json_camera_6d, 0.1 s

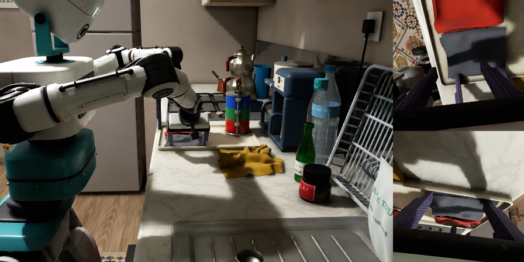R -32 45 1307, -5 52 86, -100 2 -7, 107. L -85 -18 1339, 1 97 23, 100 -2 5, 90. Base. Camera 446, 0 -96 -29
{"right": {"position": [-0.032, 0.045, 1.307], "rotation": [0.051, 0.856, -0.514, -0.997, 0.017, -0.071], "gripper": 0.107}, "left": {"position": [-0.085, -0.018, 1.339], "rotation": [-0.049, -0.228, 0.972, 0.999, -0.016, 0.047], "gripper": 0.090}, "base": [0.000, 0.000, 0.000]}

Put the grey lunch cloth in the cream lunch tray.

{"right": {"position": [-0.033, 0.045, 1.307], "rotation": [0.063, 0.848, -0.526, -0.997, 0.028, -0.074], "gripper": 0.108}, "left": {"position": [-0.085, -0.018, 1.339], "rotation": [-0.049, -0.227, 0.973, 0.999, -0.016, 0.047], "gripper": 0.090}, "base": [0.000, 0.000, 0.000]}
